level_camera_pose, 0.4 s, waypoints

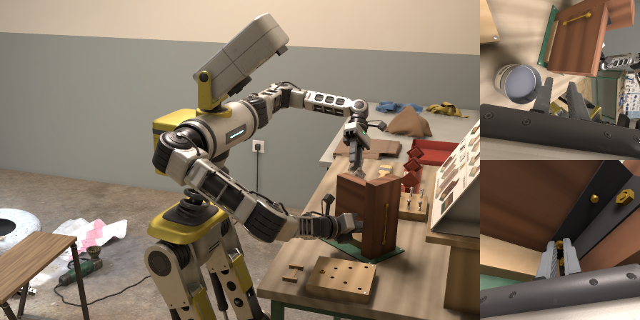R 376 777 1592, 89 20 41, 43 -68 -60, 12. L 378 660 1848, -17 64 -75, -57 -68 -45, 24. Base. Camera 1667, 0 33 94, 100 0 0
R594694648589520541543432440012 L594665712483564425443432455024 B500500500

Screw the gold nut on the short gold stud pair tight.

R594694648584526548555463425022
